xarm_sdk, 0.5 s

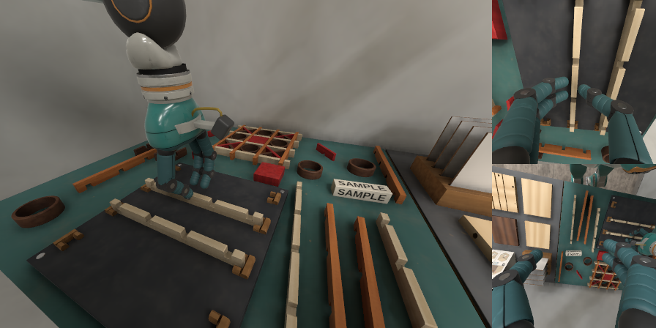R 319 -151 1188, 0 1 -100, 3 100 1, 92, tips 0 -57 146, 12 52 147, -12 52 147. L 422 147 875, 7 -1 -100, -97 25 -7, 14, tips 0 15 145, 12 -16 146, -12 -16 146. Base. Head 10 30. Camera 198 15 1060, 85 15 -50, 17 -99 0
right.set_servo_cartesian([319.5, -150.6, 1187.7, 179.5, 0.1, 178.2])
right.set_gripper_position(622)
right.move_thumb(0.0, -57.3, 145.9)
right.move_index(11.5, 52.1, 146.9)
right.move_middle(-11.5, 52.1, 146.9)
left.set_servo_cartesian([422.0, 147.5, 875.5, -175.7, 0.6, -104.2])
left.set_gripper_position(96)
left.move_thumb(0.0, 15.2, 144.7)
left.move_index(11.5, -16.3, 145.9)
left.move_middle(-11.5, -16.2, 146.0)
base.move(0.0, 0.0, 0.0)
head.move(9.8, 30.1)

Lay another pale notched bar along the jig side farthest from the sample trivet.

right.set_servo_cartesian([319.4, -150.8, 1098.0, 178.9, -0.1, 175.4])
right.set_gripper_position(395)
right.move_thumb(0.0, -42.7, 145.9)
right.move_index(11.5, 30.2, 146.8)
right.move_middle(-11.5, 30.2, 146.8)
left.set_servo_cartesian([489.4, 216.1, 921.3, -175.8, 0.6, -104.2])
left.set_gripper_position(139)
left.move_thumb(0.0, 18.5, 144.9)
left.move_index(11.5, -18.6, 146.3)
left.move_middle(-11.5, -18.6, 146.4)
base.move(0.0, 0.1, 0.0)
